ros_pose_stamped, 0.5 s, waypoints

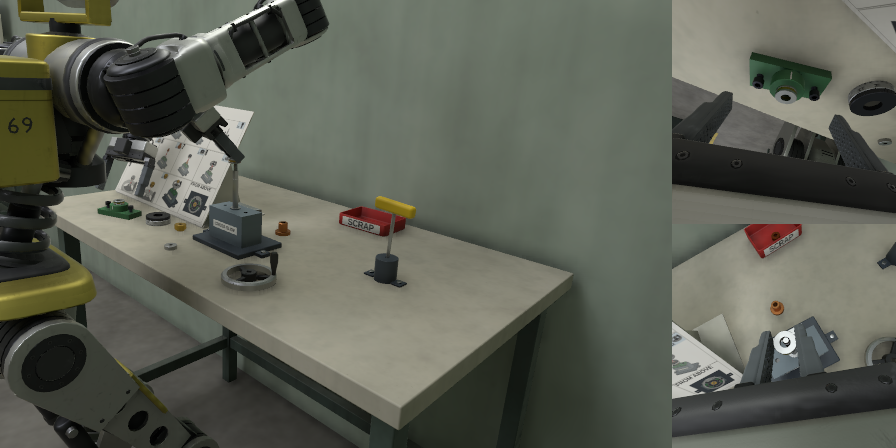R 359 12 196, 65 -20 -73, -29 -96 0, 24. L 277 351 66, -46 -17 -87, 34 -94 0, 110. Base. Camera -297 -838 388, 72 62 -30, 66 -74 6
right_pose: {position: {x: 0.3590, y: 0.0122, z: 0.1960}, orientation: {x: 0.921, y: -0.136, z: 0.362, w: 0.054}}
right_gripper: {position: 0.0244}
left_pose: {position: {x: 0.2769, y: 0.3512, z: 0.0659}, orientation: {x: 0.952, y: 0.169, z: -0.251, w: 0.044}}
left_gripper: {position: 0.1098}
base: {forward: 0.0000, left: 0.0000, turn_left: 0.000}

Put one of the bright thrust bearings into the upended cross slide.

right_pose: {position: {x: 0.3586, y: 0.0120, z: 0.1352}, orientation: {x: 0.921, y: -0.136, z: 0.361, w: 0.053}}
right_gripper: {position: 0.0001}
left_pose: {position: {x: 0.2773, y: 0.3513, z: 0.0652}, orientation: {x: 0.952, y: 0.168, z: -0.252, w: 0.046}}
left_gripper: {position: 0.1100}
base: {forward: -0.0007, left: -0.0001, turn_left: 0.000}
